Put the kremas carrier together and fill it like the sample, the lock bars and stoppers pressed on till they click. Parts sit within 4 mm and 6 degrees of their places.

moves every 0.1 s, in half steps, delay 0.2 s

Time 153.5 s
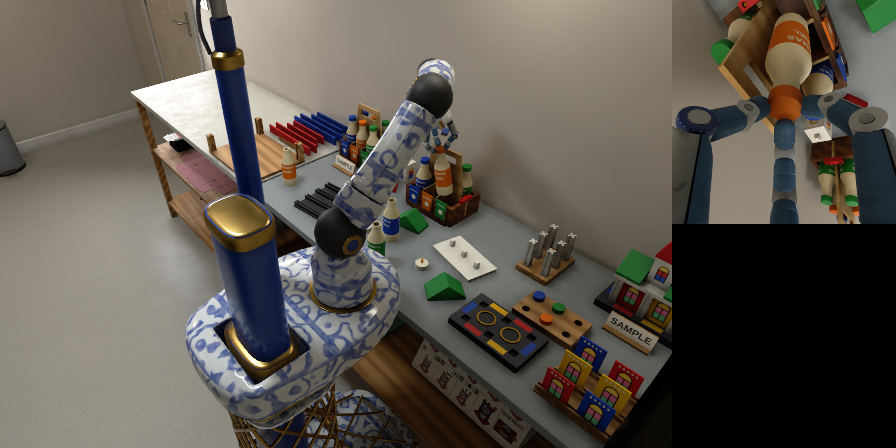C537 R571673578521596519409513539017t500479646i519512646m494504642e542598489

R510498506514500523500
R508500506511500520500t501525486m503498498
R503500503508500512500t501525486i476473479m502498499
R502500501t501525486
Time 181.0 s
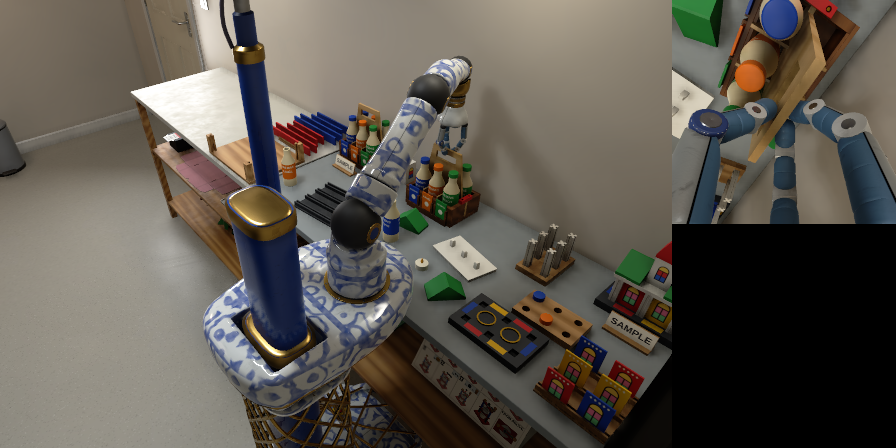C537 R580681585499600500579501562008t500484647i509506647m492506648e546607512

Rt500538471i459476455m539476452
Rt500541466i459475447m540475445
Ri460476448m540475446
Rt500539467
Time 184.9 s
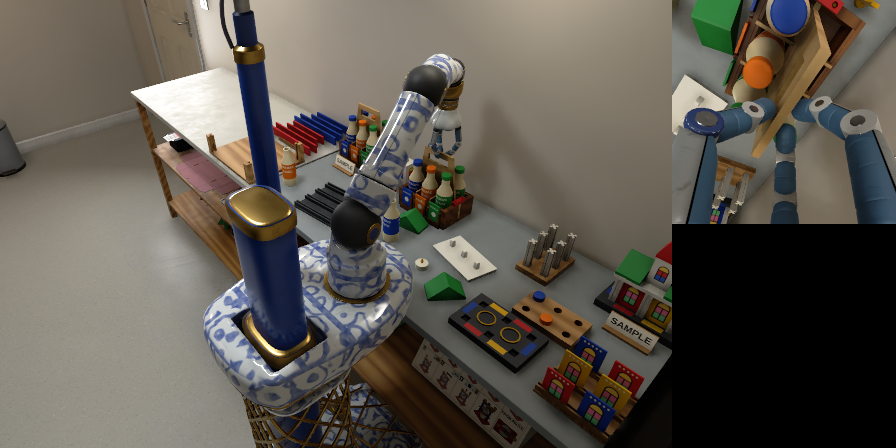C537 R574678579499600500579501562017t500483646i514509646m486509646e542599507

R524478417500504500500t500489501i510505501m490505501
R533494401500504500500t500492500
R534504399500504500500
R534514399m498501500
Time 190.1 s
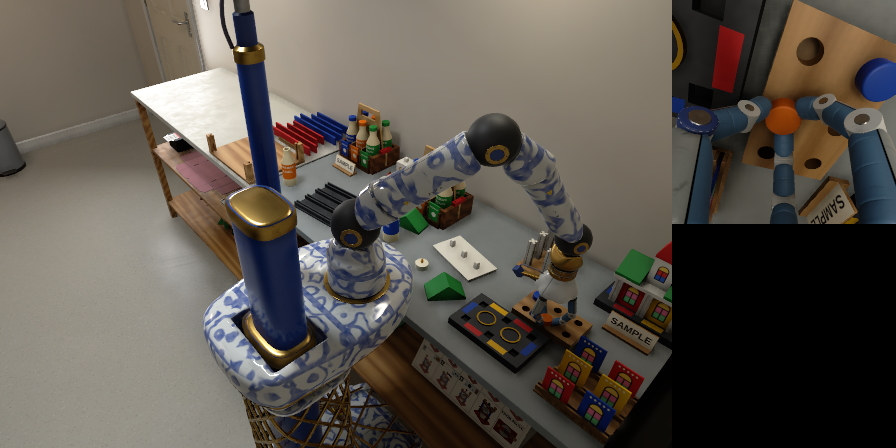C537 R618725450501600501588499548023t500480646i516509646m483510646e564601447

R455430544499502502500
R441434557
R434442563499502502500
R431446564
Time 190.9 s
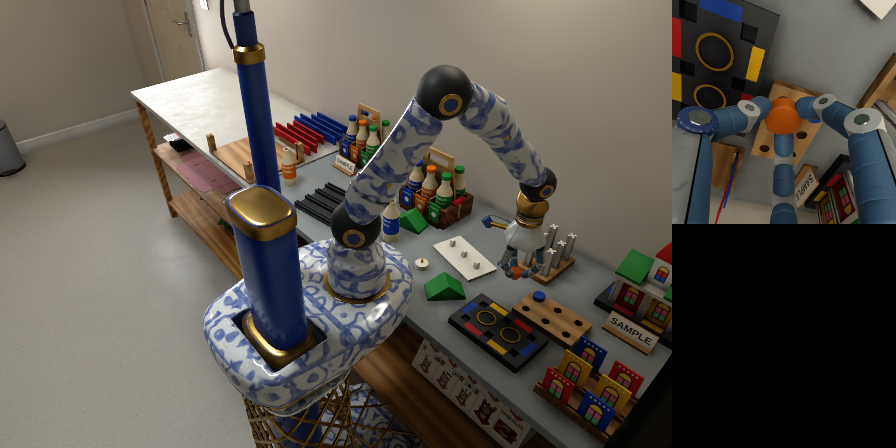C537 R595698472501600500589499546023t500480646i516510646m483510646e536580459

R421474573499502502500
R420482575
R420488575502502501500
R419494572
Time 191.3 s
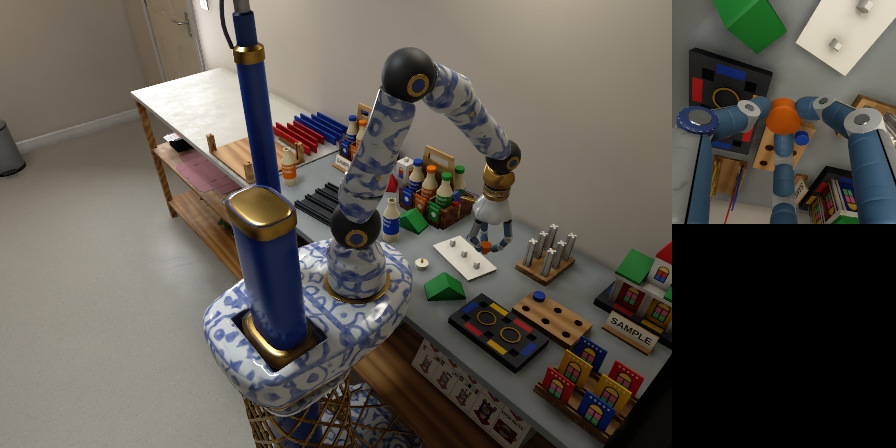C537 R580692486501600500589499545023t500480646i516510646m483510646e522575464

R419496572501502503500
R419498574501502503500
R417498573501502503500
R418496571
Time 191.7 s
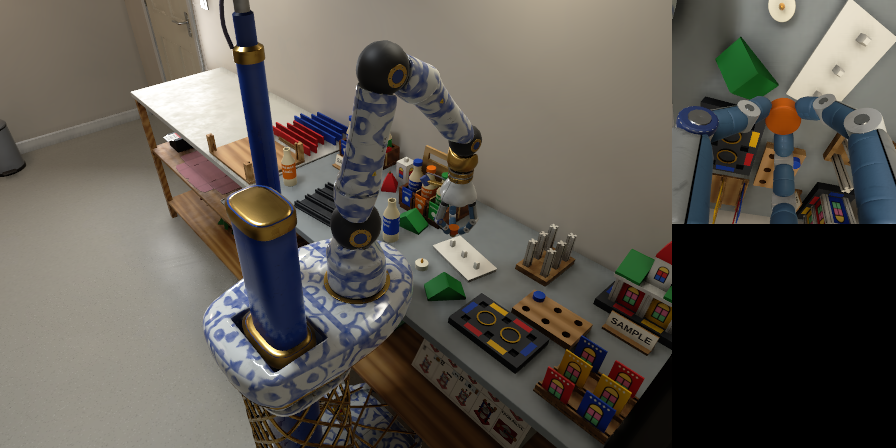C537 R563691502501600500590499543023t500480646i516510646m483510646e513573467

R418498571501502503500
R417498573
R417500573502502501500
R417502573502502501500i484489491
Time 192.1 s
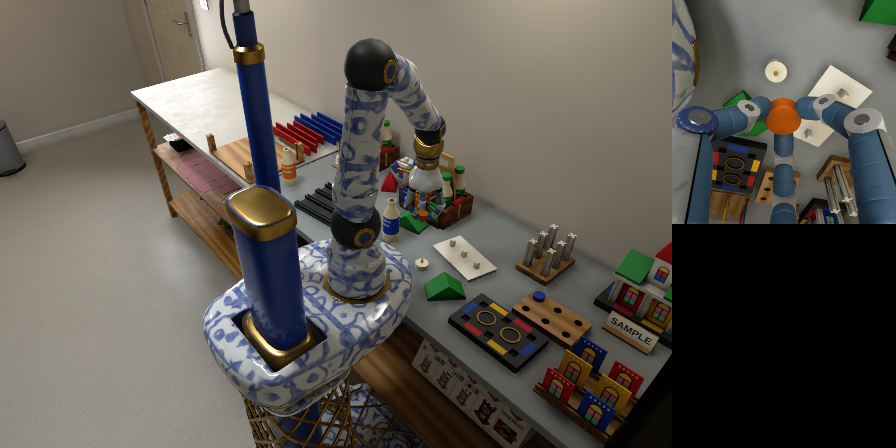C537 R543690520500600500591500542023t500480646i516510646m483510646e510573469

R420504575
R422506578501502503500e539512541
R423508580
R428512582502502501500
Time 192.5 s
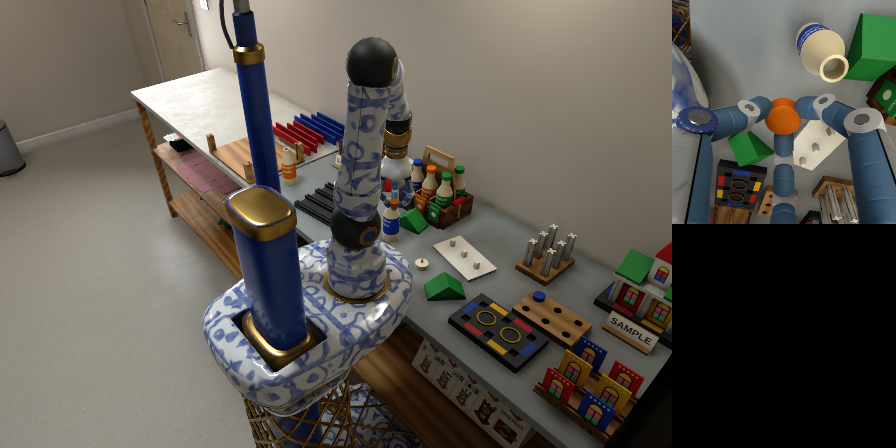C537 R528691534501600500591499541023t500480646i516509646m483510646e515575476

R432516584502502501500
R435516586
R441516582
R451516570
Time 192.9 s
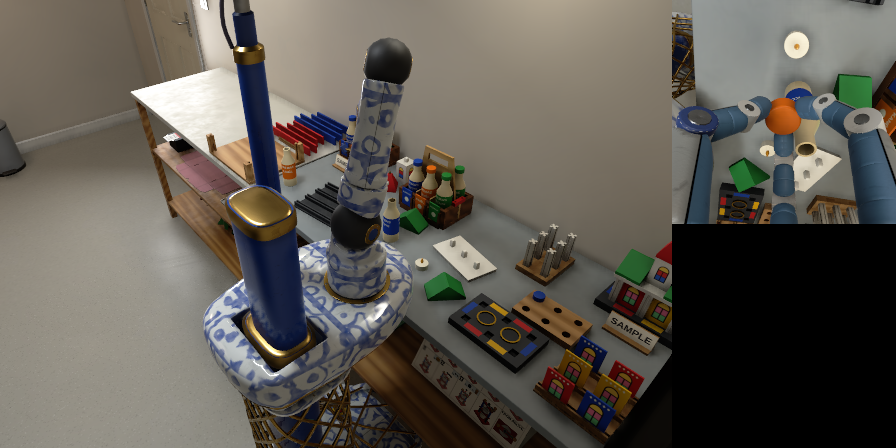C537 R512693552500600500592500540023t500480646i516509646m483510646e521581491

R461512555
R479506530
hold
R500498500
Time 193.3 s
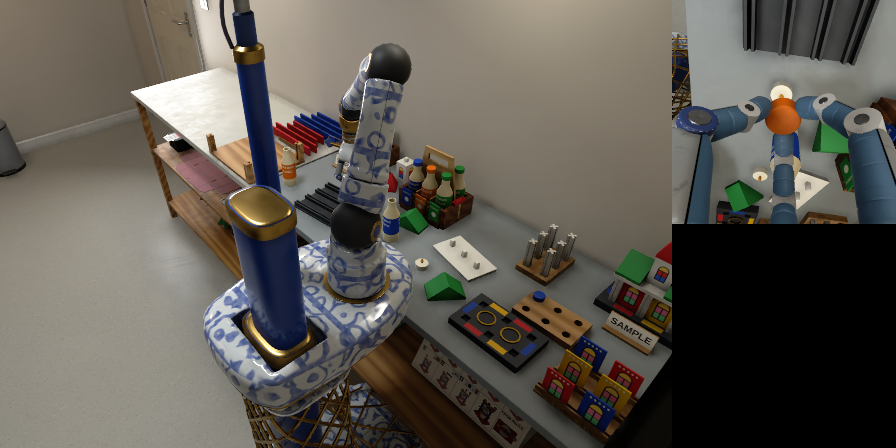C537 R503696566500600500592500540023t500480646i516509646m483510646e521587503

R500498500
hold
B500505500
B500513500
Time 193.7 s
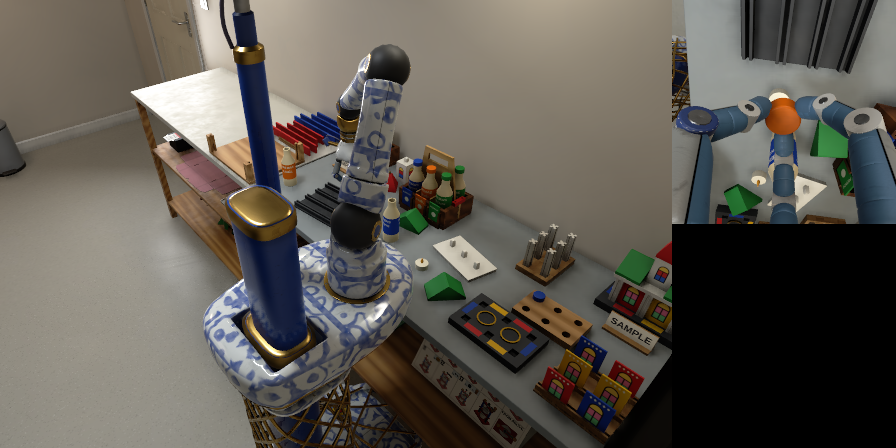C537 R502696566500600501592500540023t500480646i516509646m483510646e521587503

B500522500
B500530499
B500537499
B500541499
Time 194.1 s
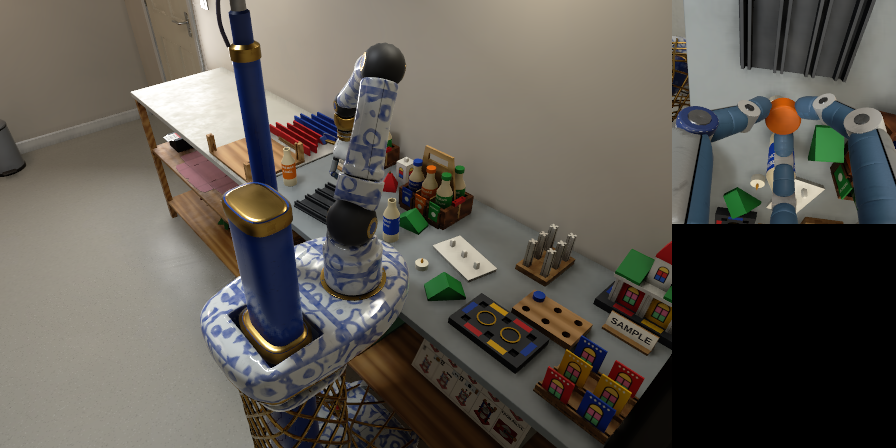C537 R498696571499600501592500540023t500480646i516509646m483510646e516586509

B501543500
B501543500
B500542499
B500538499
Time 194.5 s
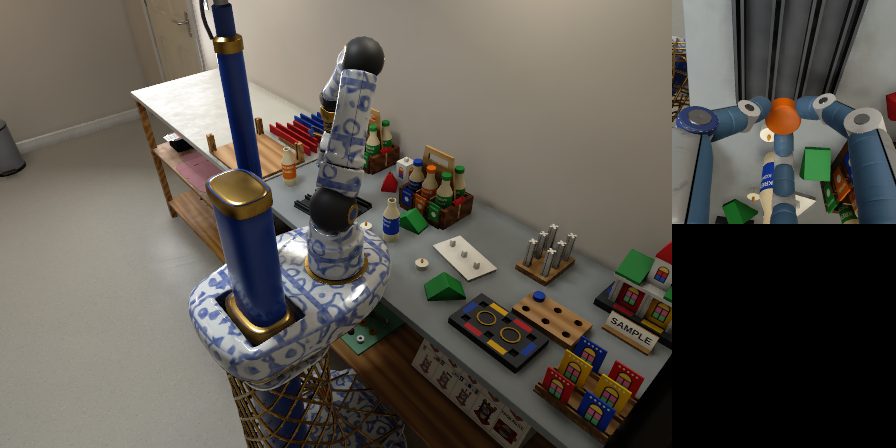C537 R486696588500600501592500539023t500480646i516509646m483510646e505586524

B500533499
B500525500
B500517500
hold
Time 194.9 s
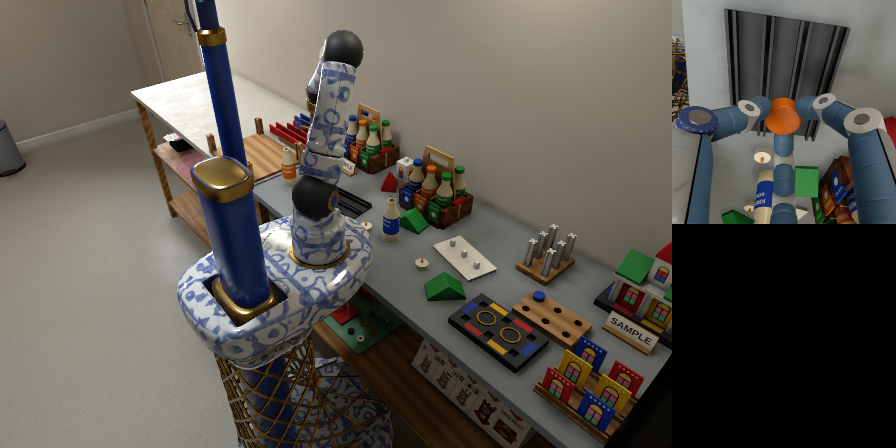C537 R477696599500600501592500539023t500480646i516509646m483510646e496586535

hold
hold
Rm516489491
hold
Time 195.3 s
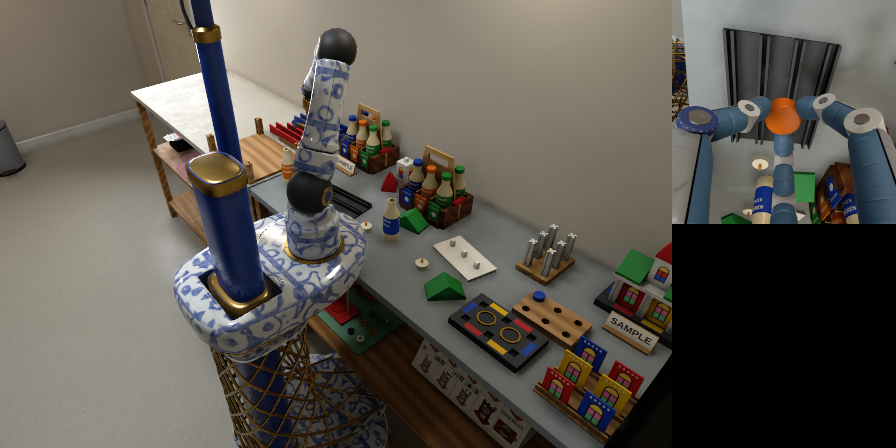C537 R476696600500600501592500539023t500480646i516509646m483510646e495586537

hold
hold
R482494516
R463488537
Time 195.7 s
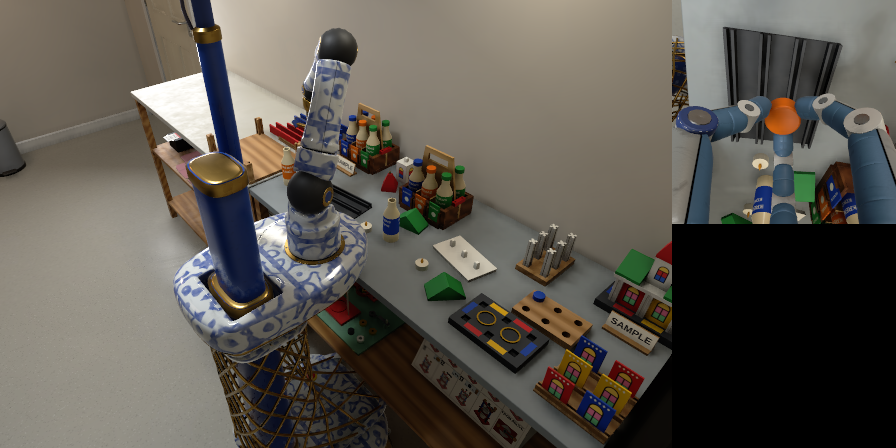C537 R476696600500600501592500539023t500480646i516509646m483509646e495586537

R445482555
R432478563500502500500
R428476568
R428478568
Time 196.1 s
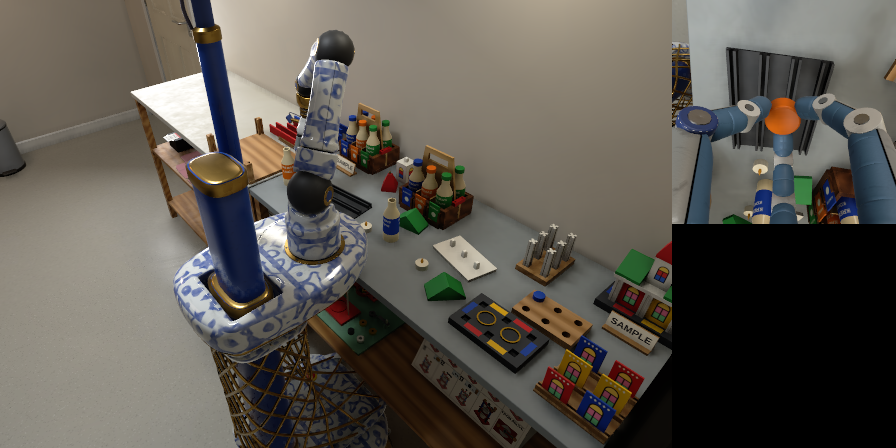C537 R465692611499600500592500539023t500480646i516509646m483509646e490591545

R434482564502502501500
R442486556
R454496543
R468504530e484530528
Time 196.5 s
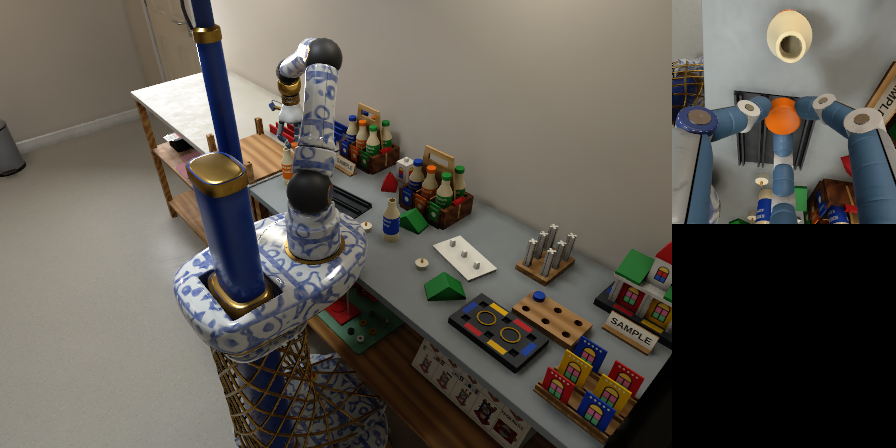C537 R451688625499600500593501537023t500480646i516509646m483509646e482599555

R485504515
hold
hold
hold
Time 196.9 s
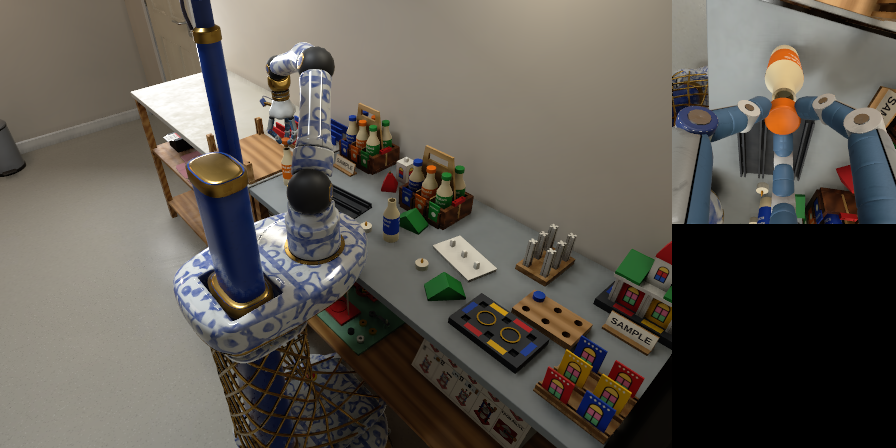C537 R447689630499600501593501537023t500480646i516509646m483509646e480603559

R500500500
R500502500t500523487i473483480m527483481
R500504500t500535476i461476463m540477464
R500508500t500537473i459475458m542476459
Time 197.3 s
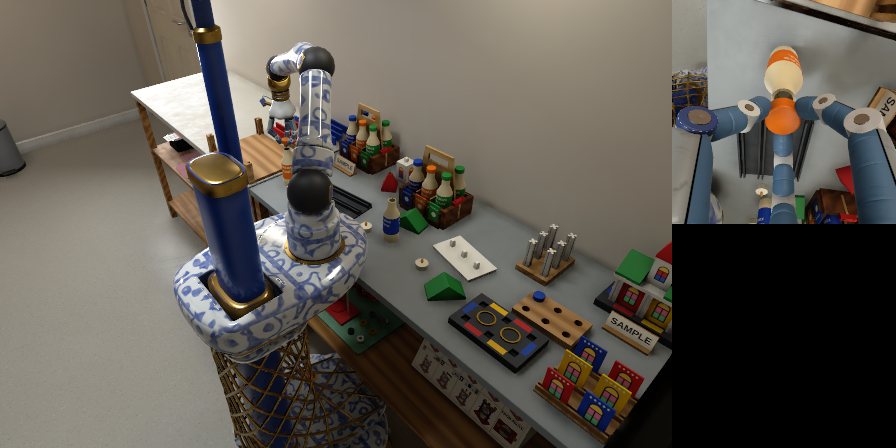C537 R447689630499600501593501538022t500480646i516509646m483509646e480603559

R500508500
R500508500m541475459
R501508498
R501508498i459474458
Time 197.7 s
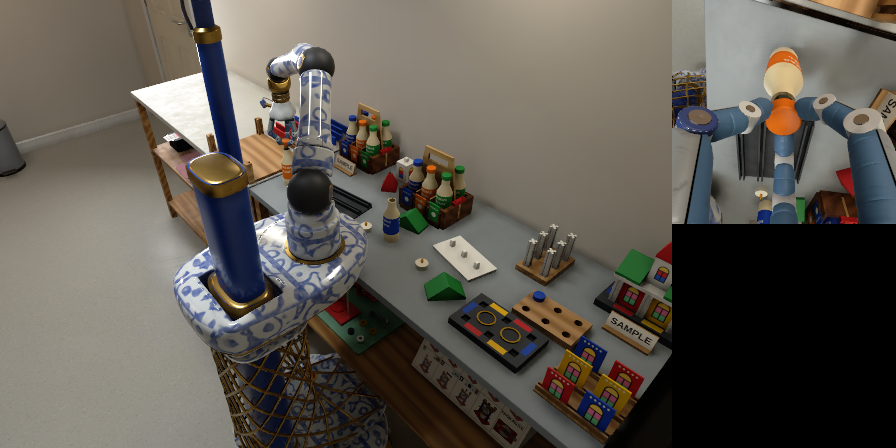C537 R447691630499600501593501538021t500481645i516509646m484510646e480604560

R502508501
R500508500
R500504500
hold
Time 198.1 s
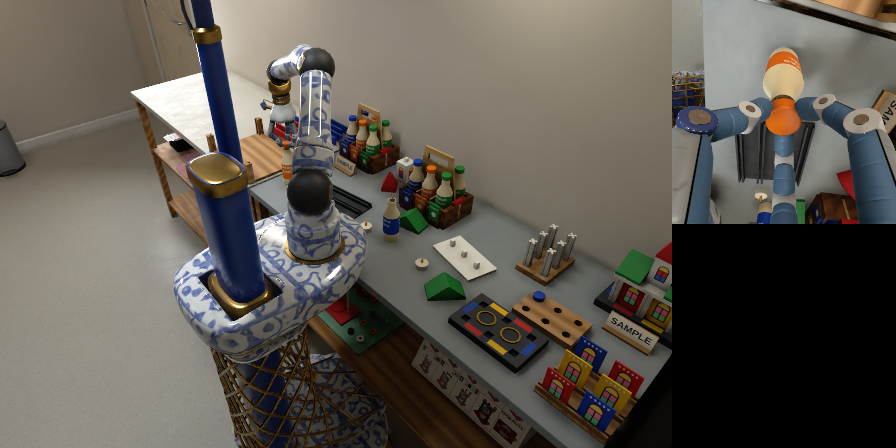C537 R447692630499600501593501538021t500481645i516509646m484510646e480604560

hold
R500508500
R500518500
R500522500
R501520498
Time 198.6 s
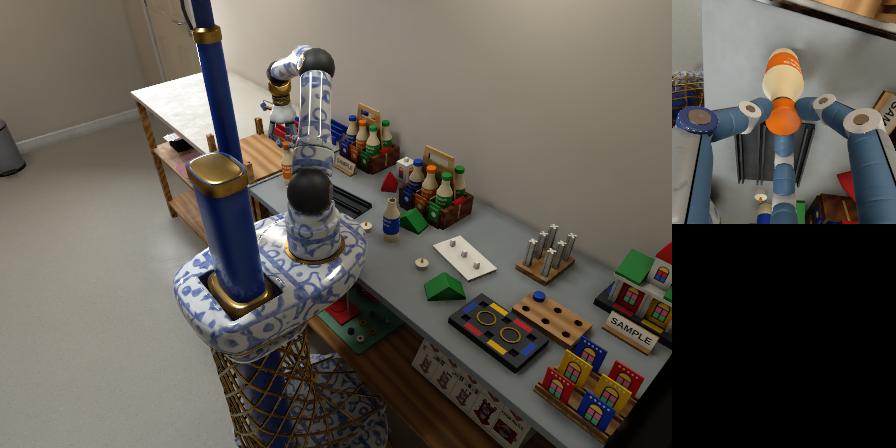C537 R447694630499600501593501538021t500481645i516509646m484510646e480605561

R500528500
R502534501498502499500t500535475i458476458m542476459
R502532501
hold
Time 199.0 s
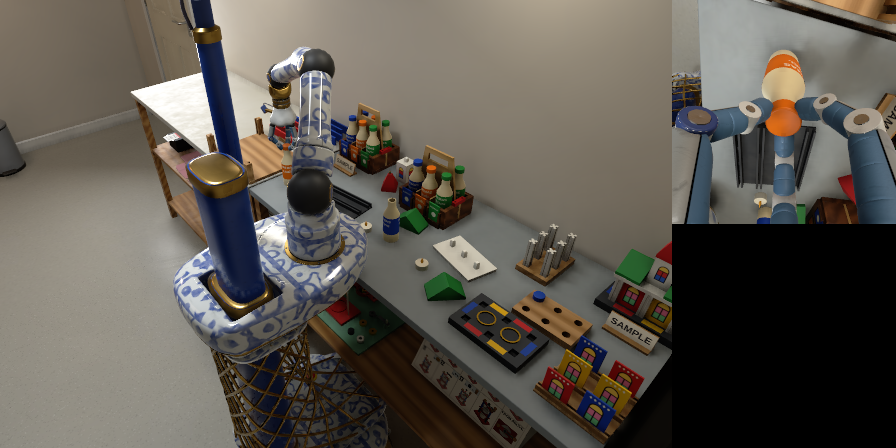C537 R447695629499600502593500537021t500481645i515509645m484510645e480605561

R502532501
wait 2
R502514501t500520490i475485484m525485484
R502500501t500499500i499500500m501500500
R502498501i500501500m500500501
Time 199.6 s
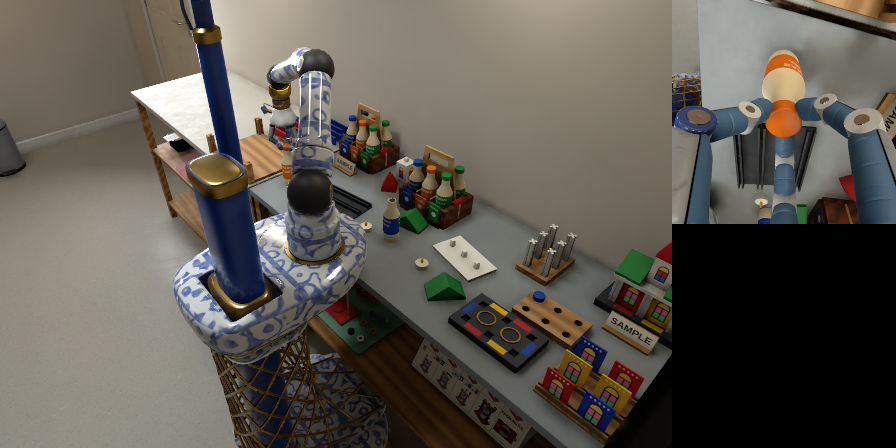C537 R447695629499600502593500537021t500482644i516510645m484510645e480605561

R500500500t500499500i500501500m500501500
Rt500499499i500501499m500501499
Rt500499499i501501499m499501499
Rt500498499
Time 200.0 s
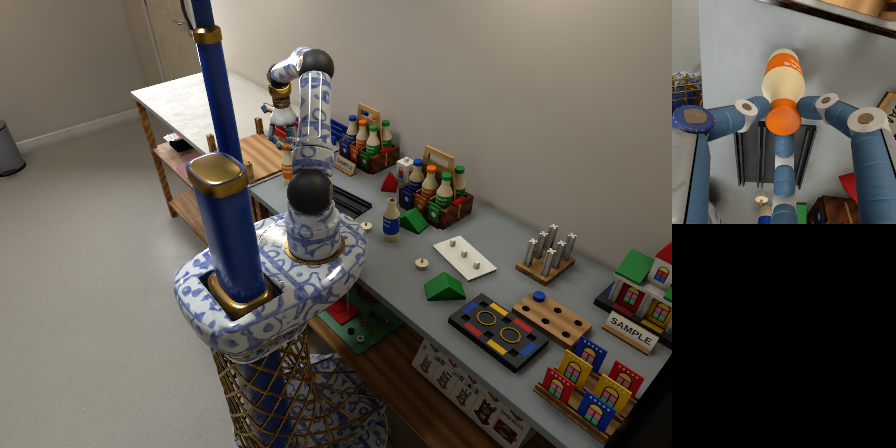C537 R447695630499600501593500537028t500478644i518511645m481512645e480605561

R500500500497500501500t500499500i501501500m499501500
R501500503484500502500
R500500504471500503500t500498502i501500501m499499501
R501502507464500504500t500500502i499499501m501498501
R500504506464500504500t500501502i499498501
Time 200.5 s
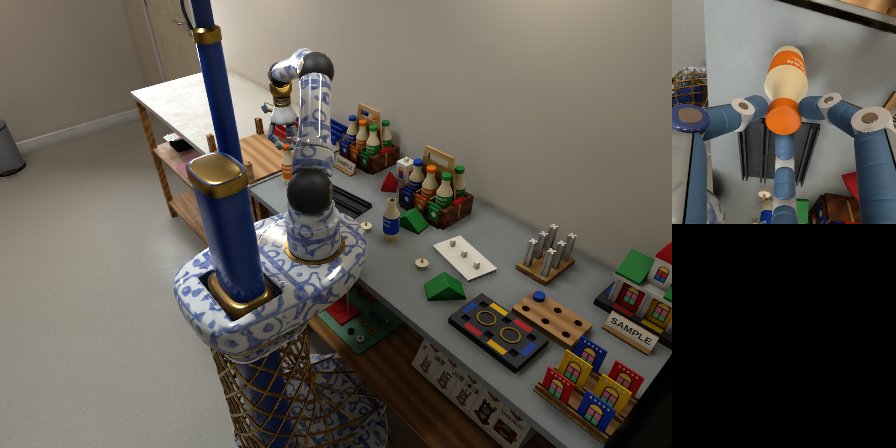C537 R447695630498599489593506536030t500476645i519512645m480512645e479611565

R499504502478500501500t500503501i498498501m503498501
Rt500504500i497498500m500501500
Rt500503500i501500500
R500500500500500500500t500509496i490494495m511493494
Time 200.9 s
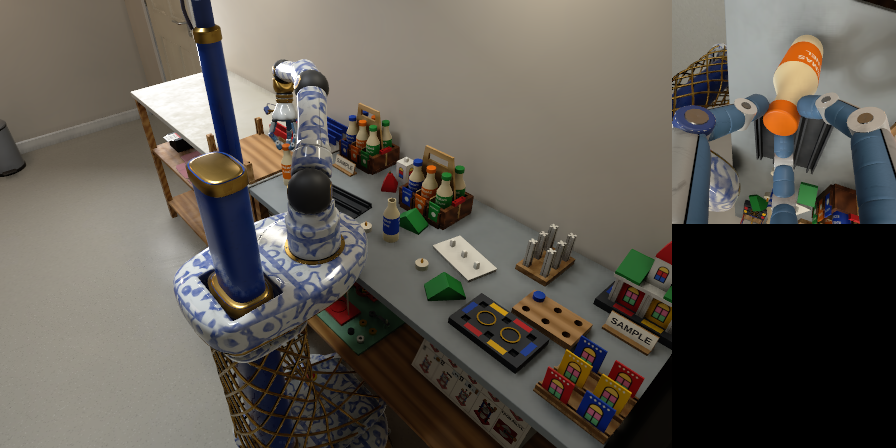C537 R447695630496596473593514535027t500478647i518510647m481511647e475623572

Rt500515493i481489489m521487489
Rt500516492i479488488m521487488
hold
hold
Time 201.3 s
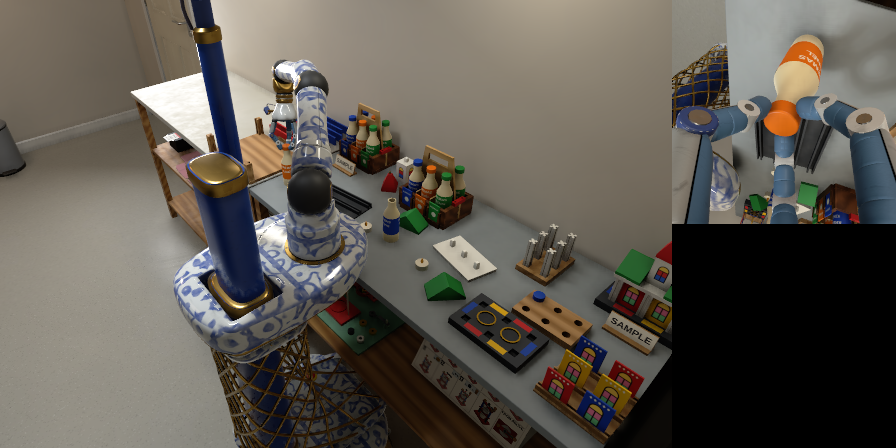C537 R447695630496596473593514535024t500480646i517510646m483510646e475623572

hold
Rt500516492i480488488m521487488
R503494499
R507472494500504500500t500517492i479487487m522487487
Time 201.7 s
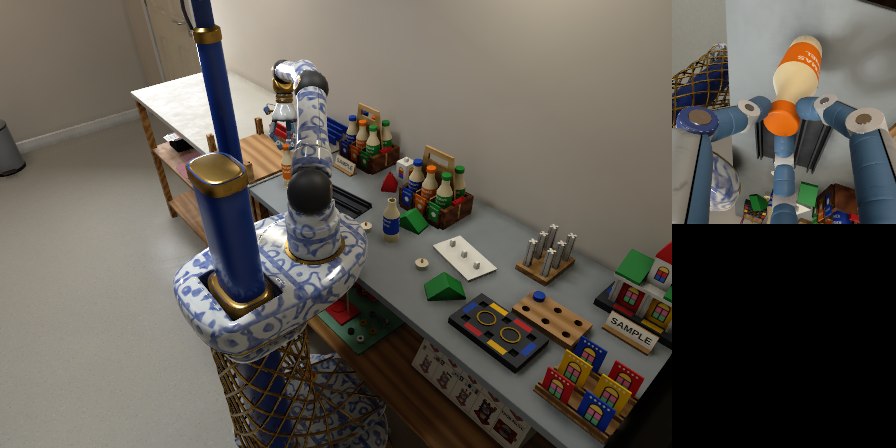C537 R447695630496596473593514535023t500480646i516510646m483510646e475623572

R516448487500508500500t500517491i478487486
R539438469500516500500t500518490i476487485m523486485
R561436454500522500500t500520490i475486484m525485484e560422449
R571438445500524500500t500521489i473485482m527483482e562420439
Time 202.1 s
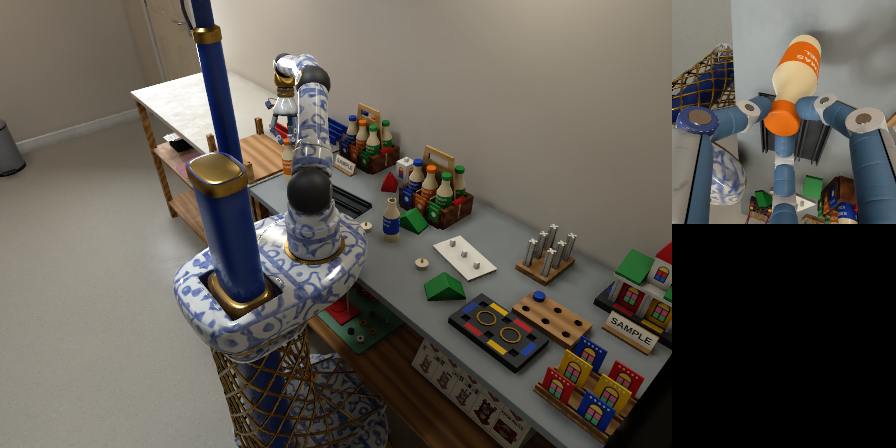C537 R451687627494596473595514528023t500480646i517510646m483511646e479614567

R574440442500524500500e555426432
R576442447500524500500
R579442451500524500500
R578442448500524500500
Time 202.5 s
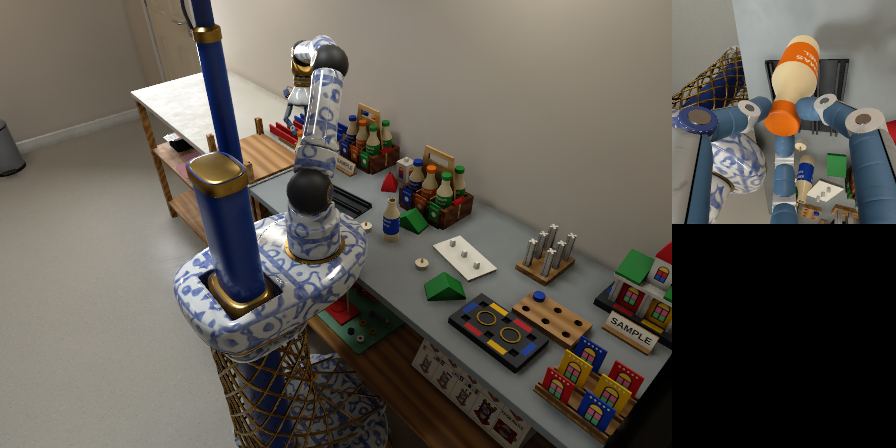C537 R466674615490597476598513511023t500480646i516510646m483510646e491598553

R573444440498522499500
R564446429498518499500
R557448431498518499500
R568456457500518500500
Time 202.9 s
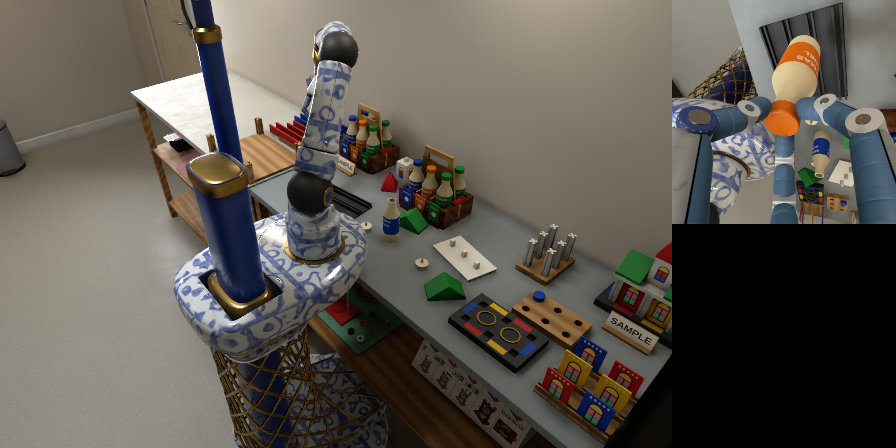C537 R482662602486597479599513495023t500480646i516510646m483510646e495586536

R580470496500518500500
R583490541498516499500
R576506567498510499500
R575516575498508499500
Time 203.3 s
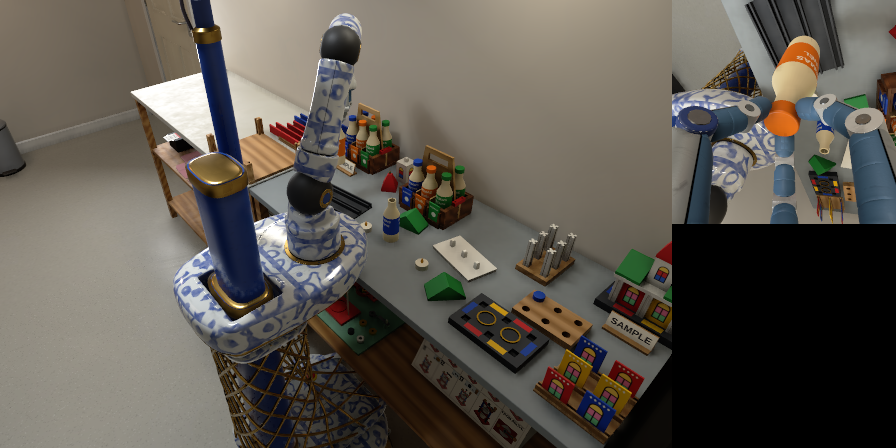C537 R497656600483597481597513482023t500480646i516510646m483510646e499585532

R578516572501508498500e542568570
R585516562501508498500e541572563
R592516549501508498500e534576558
R598516530501506498500
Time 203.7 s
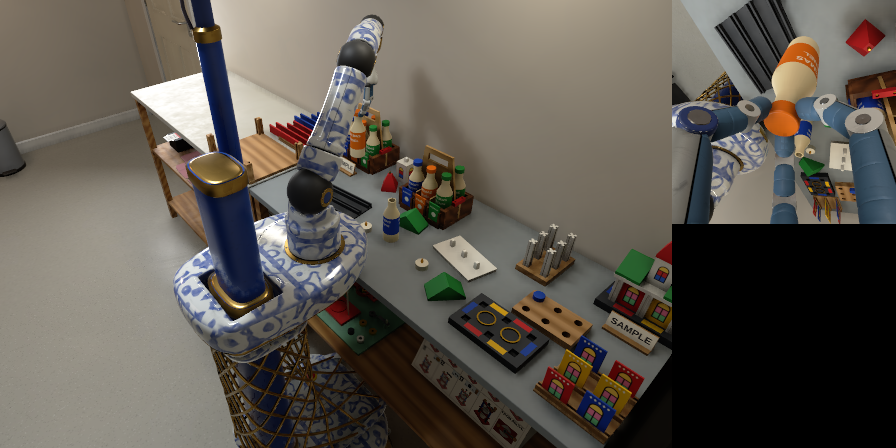C537 R515659615482597481596513476023t500480646i516510646m483510646e508600548

R604512511501506498500
R605508488501506498500
R603504472501506498500
R598502458501506498500
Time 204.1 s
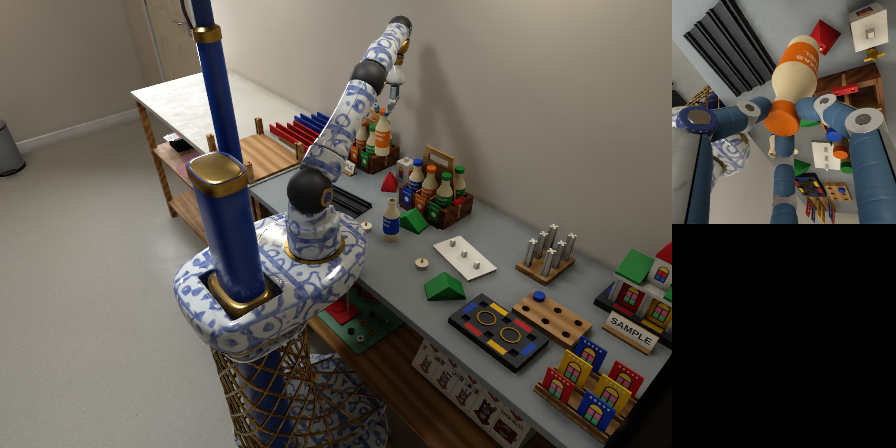C537 R538662617481597482595513471023t500480646i516510646m483510646e516615556

R594504451501506498500
R590504445500504500500
R586504440500504500500
R584510435498506499500
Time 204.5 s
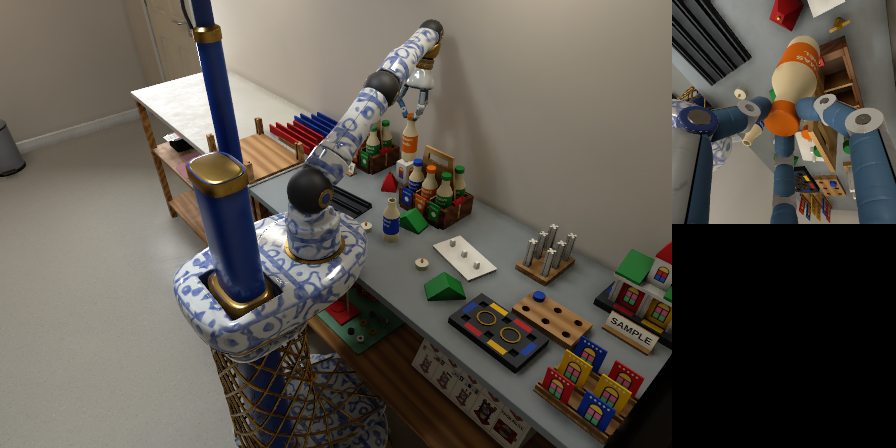C537 R558663607481597484593513467023t500480646i516510646m483510646e524620552

R579516431499506497500
R568522435501504498500
R552528444500504500500
R531534461
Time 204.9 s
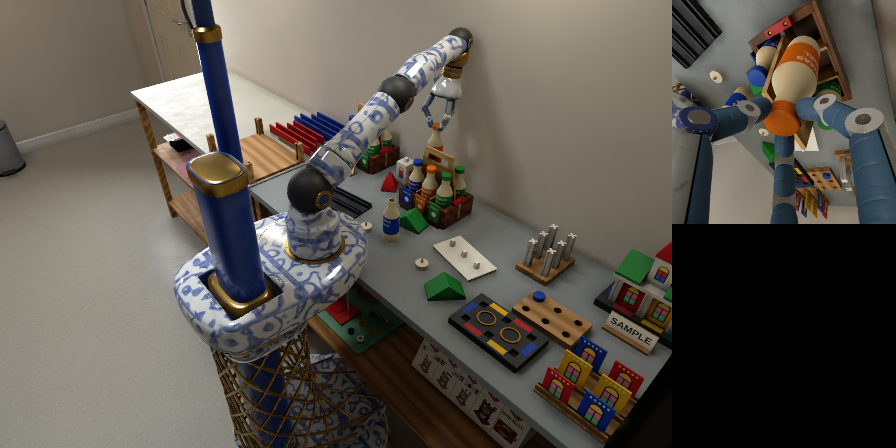C537 R575667592481597485592513463023t500480646i516510646m483510646e532619544

R513532475
R503518488
hold
hold
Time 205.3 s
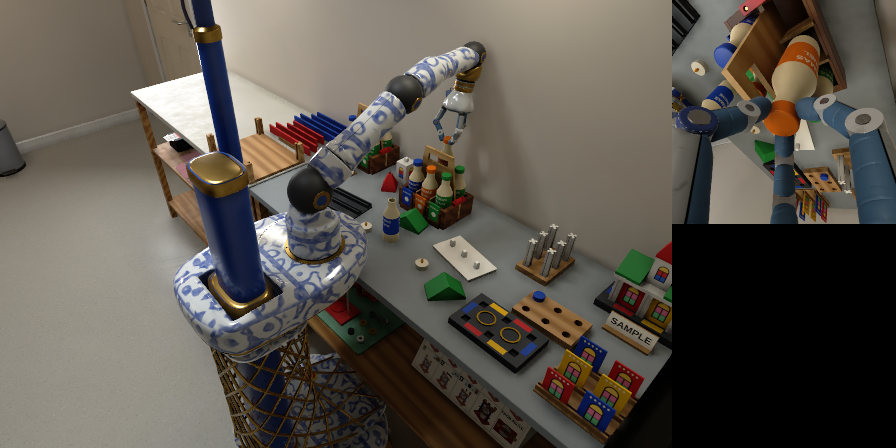C537 R580673586480597485592513462023t500480646i516510646m483510646e535616539

hold
R498496499
R496500498501500498500
R493504497499498497500
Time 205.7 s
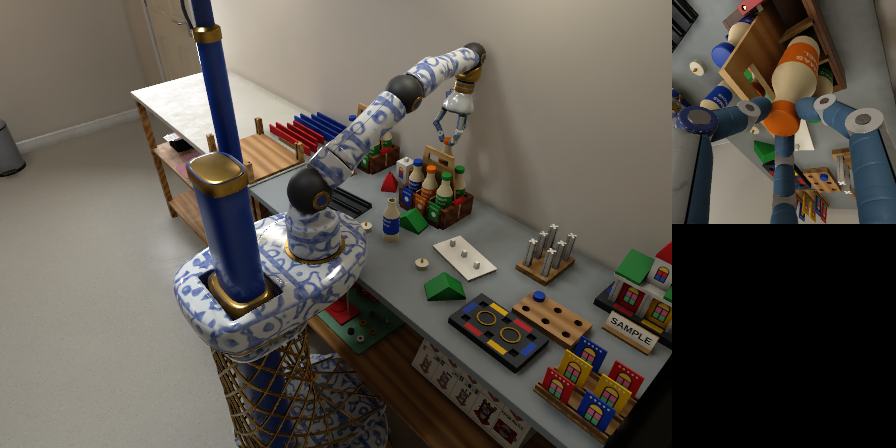C537 R580673586480597485592512462023t500480646i516510646m483510646e535616538

R494506498499498497500e500492489
R498506499i473485481m526483482
R500508500
R500508500
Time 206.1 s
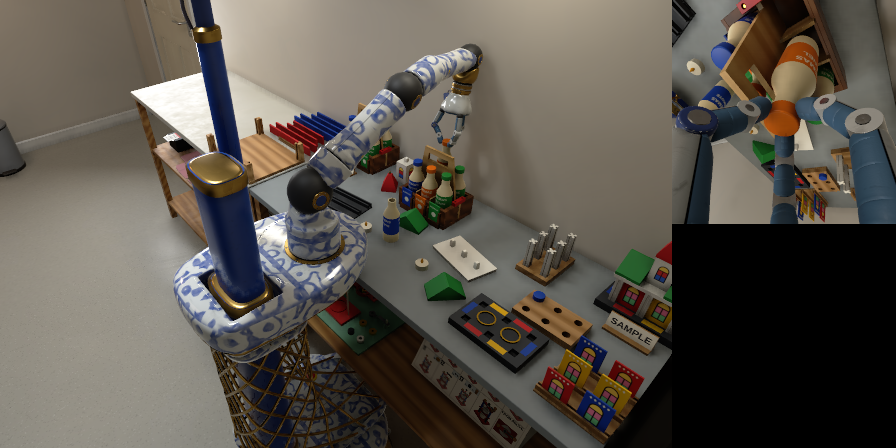C537 R579675586482597484592511463023t500480646i516510646m483510646e535614537

R498510499
R498510499
R500508500
R500508500
